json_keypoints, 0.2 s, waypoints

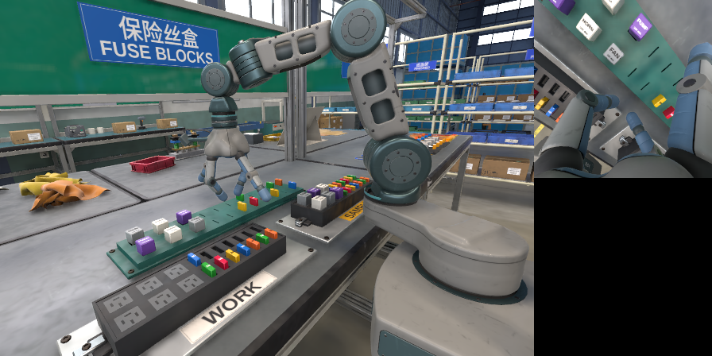R 534 105 112, 0 1 -100, -5 -100 -1, 24, tips 0 -22 157, 124 0 138, 0 21 157, -124 0 139. Base. Camera 69 504 326, 62 -73 -29, -77 -64 -4
{"arm": {"points": [534.0, 104.3, 232.4, 534.8, 127.1, 112.5, 532.5, 83.1, 112.3], "thumb": [0.0, -21.7, 157.3], "index": [123.9, 0.0, 138.2], "middle": [0.0, 21.3, 157.3], "ring": [-123.6, 0.0, 138.6]}, "base": [0.0, 0.0, 0.000]}

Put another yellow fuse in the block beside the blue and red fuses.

{"arm": {"points": [559.9, 59.8, 228.3, 561.1, 82.3, 108.4, 558.7, 38.1, 108.2], "thumb": [0.0, -21.5, 157.3], "index": [124.3, 0.0, 138.1], "middle": [0.0, 21.5, 157.3], "ring": [-123.8, 0.0, 138.2]}}
